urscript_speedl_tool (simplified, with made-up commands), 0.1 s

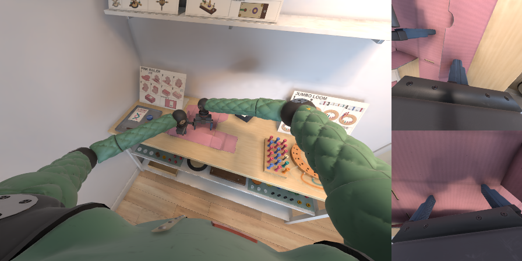R 54 784 666, -1 99 -12, 100 0 -5, 110. L -78 758 603, 8 97 23, -31 24 -92, 0. Head 8 50. Camera 800, 0 77 63, 100 0 0

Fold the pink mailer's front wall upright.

right: speedl(in_tool([0.000, 0.003, 0.000, 0.00, 0.00, 0.00]), a=5)
right: rq_move(0)
left: speedl(in_tool([0.000, 0.002, 0.045, 0.00, 0.00, 0.00]), a=5)
left: rq_move(254)
set_head([0.00, 0.00])
